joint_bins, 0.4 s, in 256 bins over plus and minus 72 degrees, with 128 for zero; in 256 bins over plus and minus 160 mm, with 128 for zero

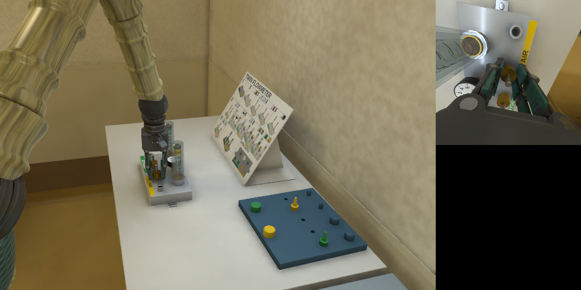R joints 134 -16 16 105 -2 -27 156, 682 30 64, 0 0 -100, -74 67 0, 27. Torso joints 691. Base. Camera -102 -822 743, 71 54 -45, 62 -78 3

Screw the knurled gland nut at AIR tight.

128 128 128 128 129 128 129 89 128 128 128 128
